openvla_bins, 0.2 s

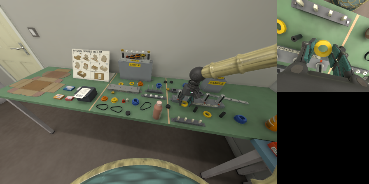R 339 74 677, -1 76 65, -98 -13 14, 51. Base. Camera 1455, 0 -76 -65

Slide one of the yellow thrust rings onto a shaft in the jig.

153 99 132 128 128 128 105 128 128 128
